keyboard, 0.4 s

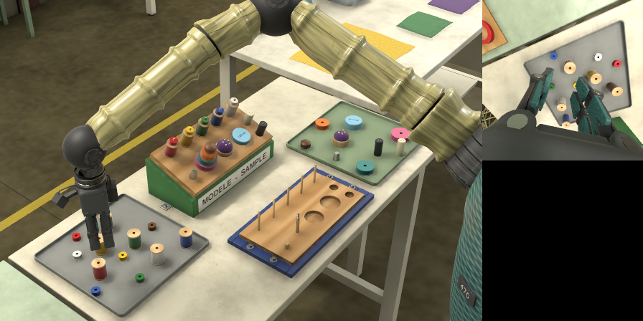R -307 1058 1154, 2 100 0, -23 0 97, 43. Base. Camera 1204, 0 60 80, 100 0 0

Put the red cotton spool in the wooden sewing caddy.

> a17 f55 w11
